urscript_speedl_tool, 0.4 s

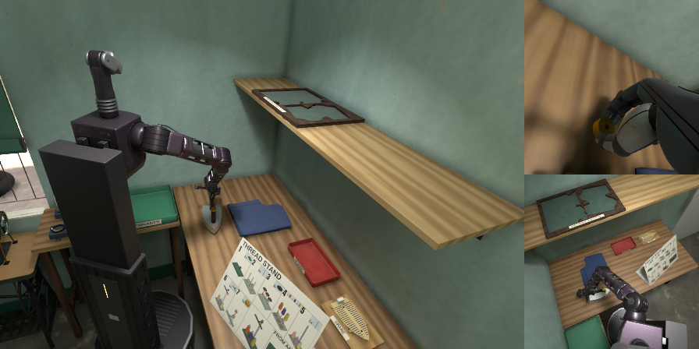R -210 1006 1366, -1 100 -1, 7 1 100, 18, tips 13 23 104, 20 54 105, 6 54 105, -9 36 47, -18 35 43. Base. Camera 1048, 4 51 86, 100 -8 0

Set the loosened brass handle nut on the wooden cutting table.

speedl(in_tool([0.001, 0.004, 0.055, 0.00, 0.01, 0.06]), a=5)
rq_move(245)
set_thumb([0.000, 0.000, 0.000])
set_index([0.000, 0.000, 0.000])
set_middle([0.000, 0.000, 0.000])
set_ring([0.000, 0.000, 0.000])
set_little([0.000, 0.000, 0.000])
set_base([0.000, 0.000, 0.000])
